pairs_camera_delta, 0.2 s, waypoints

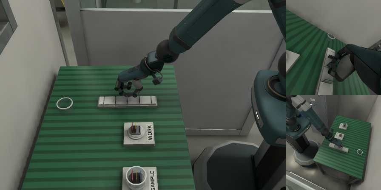R -60 5 945, -13 79 61, -97 -24 10, 0, tips 18 38 106, 20 51 108, 6 43 64. Base. Camera 713, 1 -70 -71

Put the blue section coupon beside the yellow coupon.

position x=+12 y=-1 z=-57 rotation rx=-0.2 ry=-0.8 rz=+0.0 thumb thumb_x=+0 thumb_y=+4 thumb_z=-2 index index_x=+0 index_y=-3 index_z=-2 middle middle_x=+0 middle_y=+1 middle_z=-2 | base forward=+0 left=+0 turn_left=+0.0
